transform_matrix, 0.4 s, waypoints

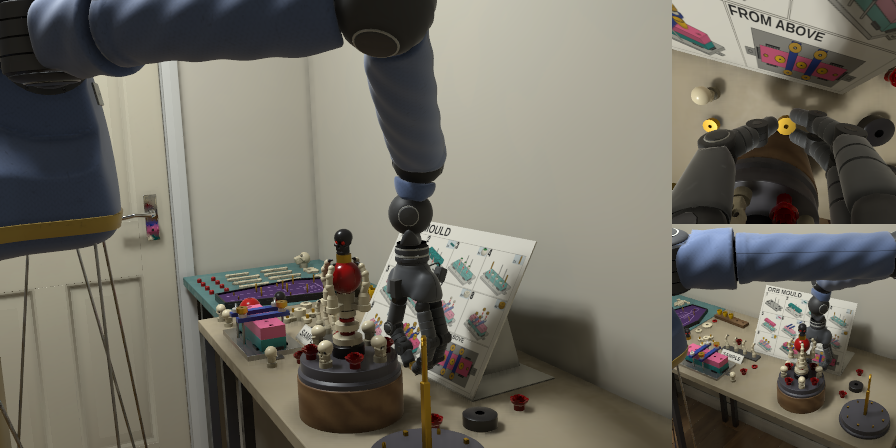R 631 -353 67, 0 0 -100, 27 -96 0, 14, tips 0 -19 176, 15 17 178, -15 19 178. Base. Camera 52 -1442 505, 37 92 -15, 92 -38 -5
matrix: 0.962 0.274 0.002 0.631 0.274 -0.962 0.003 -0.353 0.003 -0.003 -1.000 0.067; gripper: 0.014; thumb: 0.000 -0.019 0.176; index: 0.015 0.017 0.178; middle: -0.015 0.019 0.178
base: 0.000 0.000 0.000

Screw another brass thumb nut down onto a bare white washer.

matrix: 0.779 0.628 -0.004 0.632 0.628 -0.779 0.000 -0.213 -0.003 -0.003 -1.000 0.111; gripper: 0.000; thumb: 0.000 -0.007 0.172; index: 0.015 0.009 0.175; middle: -0.015 0.008 0.174
base: 0.000 0.000 -0.001
